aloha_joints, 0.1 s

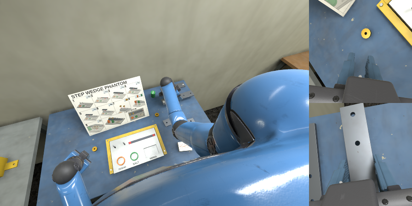R joints 18 21 74 -31 -89 79, 524 -478 56, -7 -52 -85, -99 14 0, 50. L joints 0 -21 134 0 -84 -65, 399 215 123, 48 1 -88, -80 -42 -44, 24. Torso joints 768. Base. Head -29 56. Camera 95 -36 832, 49 -27 -83, -48 -88 0
[-0.006, -0.369, 2.337, -0.009, -1.467, -1.136, 0.25, 0.307, 0.361, 1.299, -0.546, -1.559, 1.386, 0.53, 0.768, 0.000, 0.000, 0.000, -0.500, 0.972]

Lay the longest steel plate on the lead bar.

[-0.001, -0.373, 2.339, -0.005, -1.463, -1.140, 0.25, 0.292, 0.298, 1.438, -0.540, -1.596, 1.300, 0.42, 0.768, 0.000, 0.000, 0.000, -0.500, 0.972]
